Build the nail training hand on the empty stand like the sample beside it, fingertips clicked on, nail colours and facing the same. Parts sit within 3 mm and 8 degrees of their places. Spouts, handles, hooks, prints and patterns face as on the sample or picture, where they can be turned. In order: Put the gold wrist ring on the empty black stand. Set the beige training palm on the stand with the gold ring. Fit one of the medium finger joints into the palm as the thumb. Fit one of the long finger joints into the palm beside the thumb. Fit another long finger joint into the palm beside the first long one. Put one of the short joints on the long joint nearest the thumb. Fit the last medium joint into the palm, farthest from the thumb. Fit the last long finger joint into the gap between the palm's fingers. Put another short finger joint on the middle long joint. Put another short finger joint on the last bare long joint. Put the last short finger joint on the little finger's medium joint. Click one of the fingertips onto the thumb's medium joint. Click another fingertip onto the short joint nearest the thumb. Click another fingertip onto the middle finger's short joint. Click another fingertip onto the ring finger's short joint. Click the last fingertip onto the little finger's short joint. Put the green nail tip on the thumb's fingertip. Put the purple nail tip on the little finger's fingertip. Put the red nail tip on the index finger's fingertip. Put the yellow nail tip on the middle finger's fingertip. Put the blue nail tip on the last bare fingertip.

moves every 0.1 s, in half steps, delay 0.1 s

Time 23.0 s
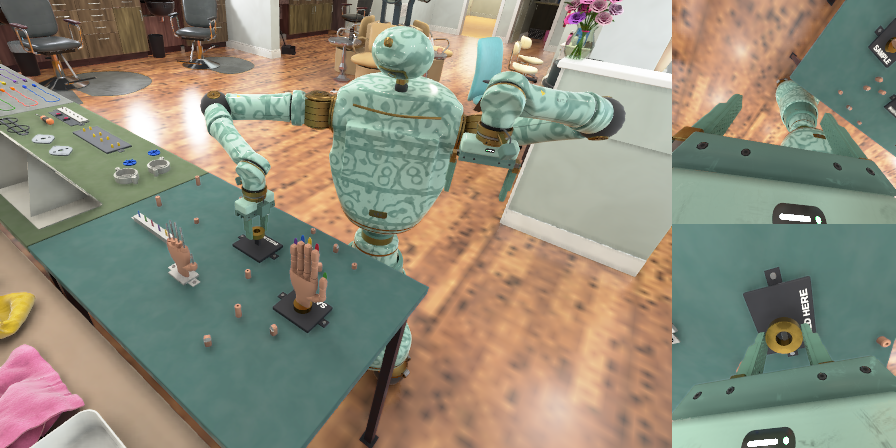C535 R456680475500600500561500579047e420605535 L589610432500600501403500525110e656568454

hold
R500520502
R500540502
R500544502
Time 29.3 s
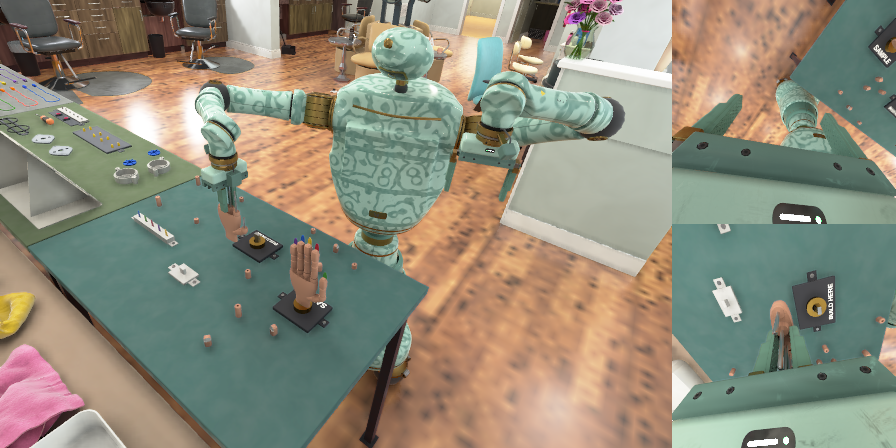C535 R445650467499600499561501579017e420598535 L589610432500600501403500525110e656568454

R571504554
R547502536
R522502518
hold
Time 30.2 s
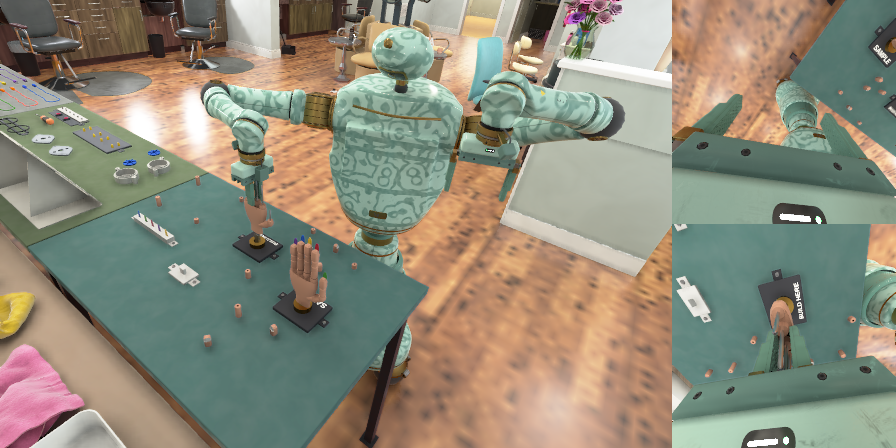C535 R456652475500600500561500579017e420598538 L589610432500600501403500525110e656568454

R500510500
R500510500
R502510500
R501510502
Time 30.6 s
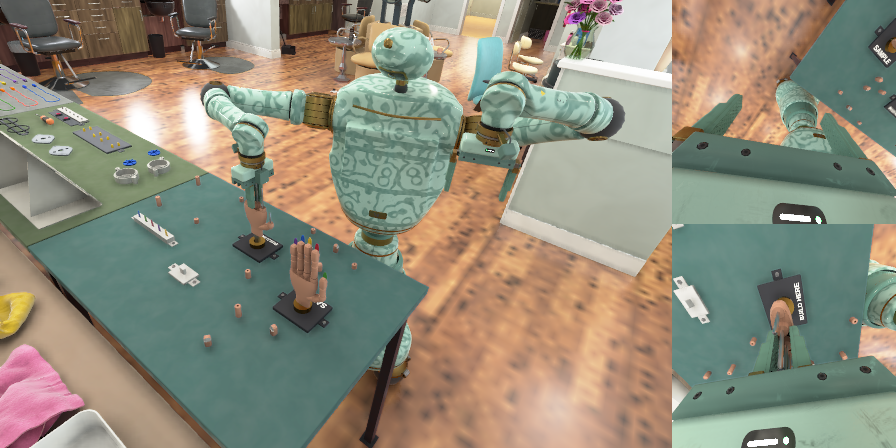C535 R456654475500600500561500579017e420599538 L589610432500600501403500525110e656568454

R501510502
R500510502
R500510500
R500510500
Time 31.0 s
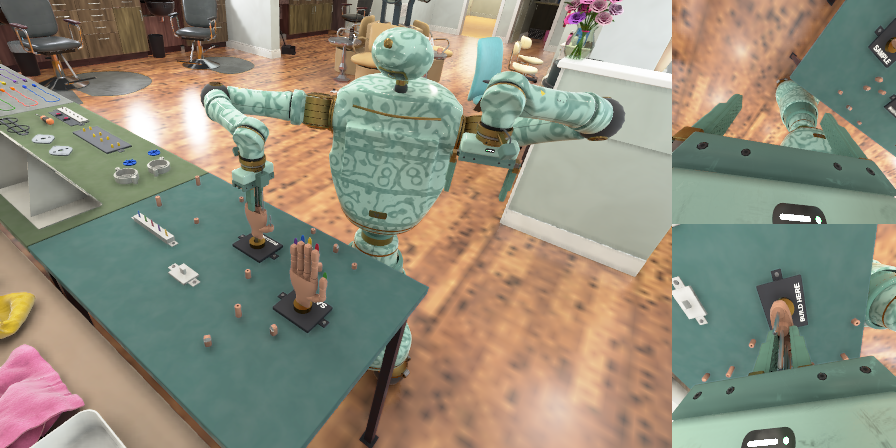C535 R456657475500600500561500579017e420600538 L589610432500600501403500525110e656568454

R500510500
R501510502
R501510502
R500508500
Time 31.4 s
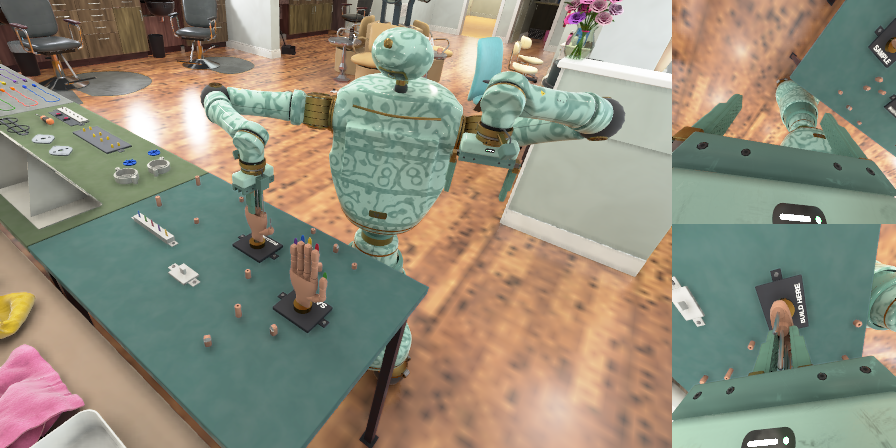C535 R456659475500600500561500579017e419600538 L589610432500600501403500525110e656568454

R500508500
R500506500
hold
hold
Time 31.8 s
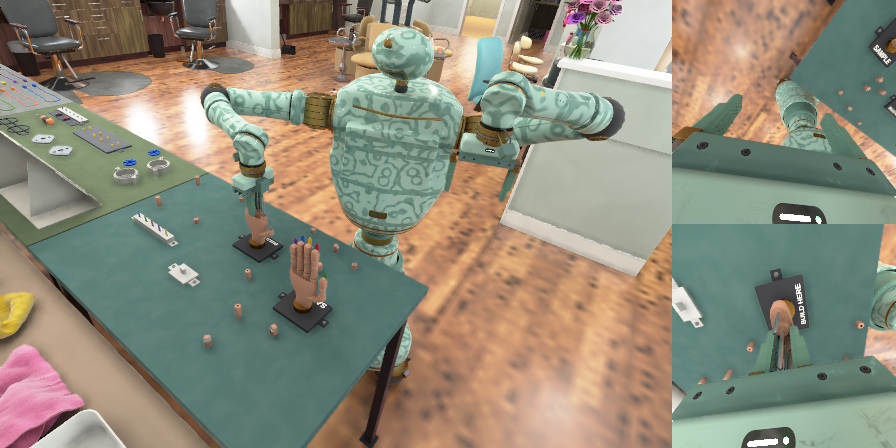C535 R456660475500600500561500579017e419601538 L589610432500600501403500525110e656568454

R501502502498500500525
hold
hold
R500498500
R500486500
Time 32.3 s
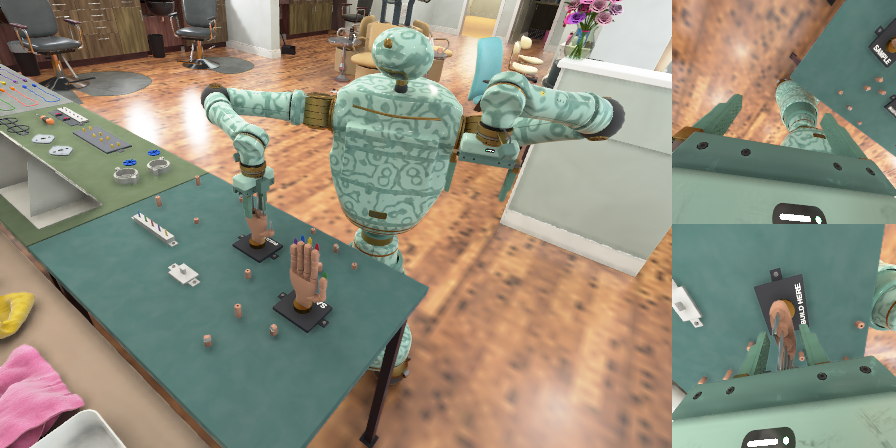C535 R456661475500600499561500579042e419601538 L589610432500600501403500525110e656568454

R500466500
R509436496
R525404492502500500500
R549410477505500503490e511446439
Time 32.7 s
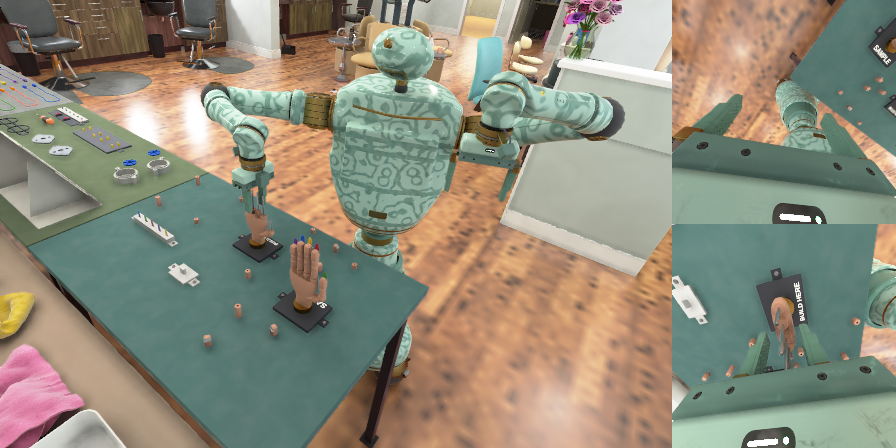C535 R457651475500600499561500579042e420597536 L589610432500600501403500525110e656568454

R571450453506500508500e523440398
R559508436508500510500e529460388
R516564428510500511500
R475598426510500511500
